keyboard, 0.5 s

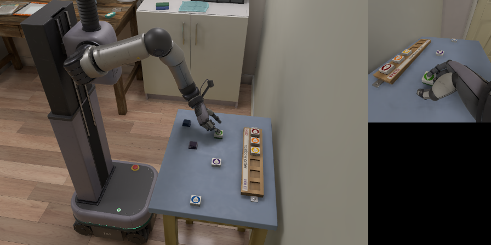R 128 820 950, 75 66 -6, -17 10 -98, 24, tips 12 14 104, 14 64 105, 6 37 62, -8 34 55. Base. Camera 851, -1 64 76, 100 1 0

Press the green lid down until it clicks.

> a1 r6 w1 index -1 1 0
